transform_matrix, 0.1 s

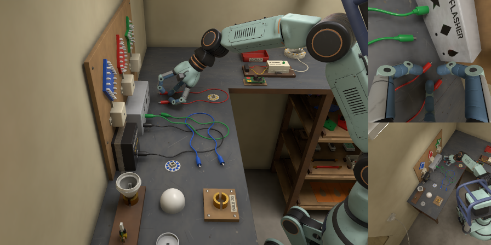R 652 150 879, 45 48 -75, 89 -31 33, 30, tips 0 -23 133, 20 12 132, -20 11 133. Base. Camera 11 797 1452, 52 -60 -60, -76 -65 0
matrix: 0.078 0.890 0.450 0.652 0.820 -0.314 0.479 0.150 0.567 0.331 -0.754 0.879; gripper: 0.030; thumb: 0.000 -0.023 0.133; index: 0.020 0.012 0.132; middle: -0.020 0.011 0.133
base: 0.000 0.000 0.000

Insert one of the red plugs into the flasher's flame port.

matrix: 0.079 0.890 0.450 0.651 0.820 -0.314 0.478 0.152 0.567 0.331 -0.754 0.876; gripper: 0.025; thumb: 0.000 -0.017 0.133; index: 0.016 0.010 0.132; middle: -0.016 0.008 0.133
